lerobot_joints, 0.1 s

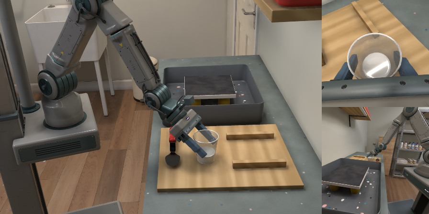R joints 50 31 7 123 6 -24 -8, 480 -413 65, 54 -54 -64, -71 -71 0, 73. Torso joints 489. Base. Camera 96 -1356 734, 22 86 -46, 96 -28 -6
{"j1.pos": 50.0, "j2.pos": 31.2, "j3.pos": 6.6, "j4.pos": 122.5, "j5.pos": 6.3, "j6.pos": -23.6, "j7.pos": -7.8, "grip.pos": 66, "t1.pos": 488.7, "forward.pos": 0.0, "left.pos": 0.0, "turn_left.pos": 0.0}

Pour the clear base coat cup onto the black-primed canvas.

{"j1.pos": 50.0, "j2.pos": 31.2, "j3.pos": 6.6, "j4.pos": 122.5, "j5.pos": 6.3, "j6.pos": -23.6, "j7.pos": -7.8, "grip.pos": 63, "t1.pos": 488.7, "forward.pos": 0.0, "left.pos": 0.0, "turn_left.pos": 0.0}
